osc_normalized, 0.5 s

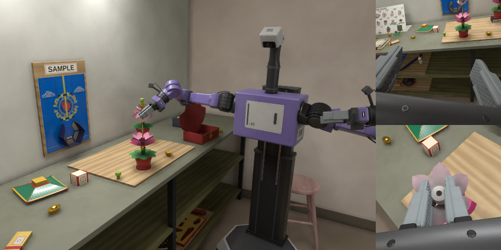R 500 -489 1094, 68 -41 -61, -52 -85 0, 20. L 427 335 1200, 29 -94 -15, -91 -23 -35, 94. Camera 1512 511 1446, -78 -56 -27, -58 81 2

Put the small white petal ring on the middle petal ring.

[-0.001, 0.000, -0.276, 0.000, 0.000, 0.000, 0.65, 0.000, 0.000, 0.000, 0.000, 0.000, 0.000, -1.00]
